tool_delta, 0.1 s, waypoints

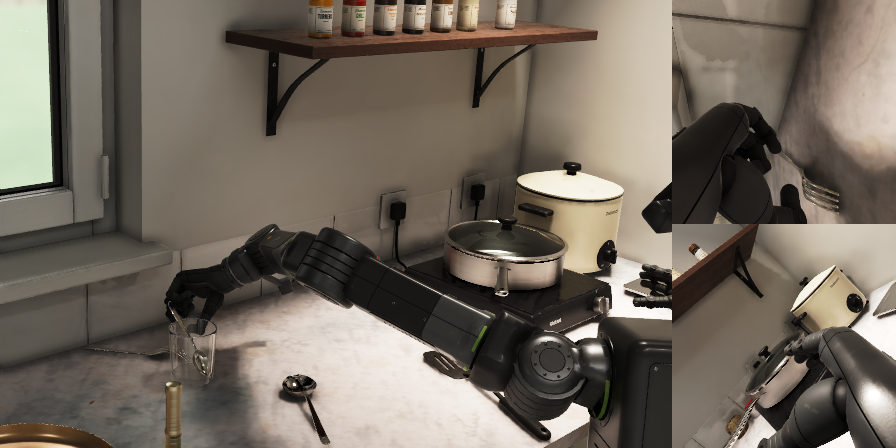R 572 566 1565, -92 -3 38, 38 -18 91, 96, tips 15 -12 123, 21 106 124, 4 106 125, -13 107 122, -28 104 102. L -242 696 1570, -47 74 -47, 71 0 -71, 20, tips 17 -22 107, 17 -72 107, 6 -44 74, -10 -40 66, -21 -39 60. Camera 740, 2 29 96, 100 -6 0

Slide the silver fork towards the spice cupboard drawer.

R500500501500500499500 L493492518500500500501t500500500i500501500m500500500r500500499l500500500
